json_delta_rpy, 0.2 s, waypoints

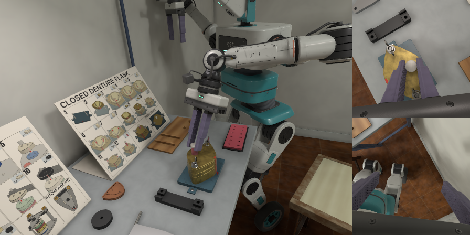R 310 -230 336, 0 0 -100, 0 -100 0, 128. L 537 349 104, 39 12 -91, 31 -95 0, 21. Base. Camera 786 852 497, -32 -83 -46, -91 41 -9

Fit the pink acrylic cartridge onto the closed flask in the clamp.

{"right": {"position": {"x": -0.2, "y": 0.1, "z": 0.0}}, "left": {"position": {"x": 0.0, "y": 0.0, "z": 0.2}, "grip": 0.31}, "base": {"forward": -0.1, "left": 0.1, "turn_left": 0.0}}
